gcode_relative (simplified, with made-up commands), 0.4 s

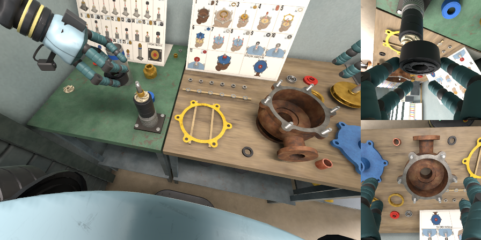R 403 -299 1120, 0 0 -100, 0 100 0, 112, tips 19 -66 131, 19 66 131, -19 66 131, -19 -66 131. L 376 224 1057, 30 -56 -78, 88 47 0, 49, tips 19 31 131, 19 -34 131, -19 -19 129, -19 19 129. Base. Camera 120 15 1290, 52 11 -85, 21 -98 0

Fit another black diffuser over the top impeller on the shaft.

T1 G91 G1 X0.2 Y-0.4 Z-0.2
T2 G91 G1 X0.9 Y-30.2 Z7.4 A-0.3 B0.0 C-7.6 S34.1
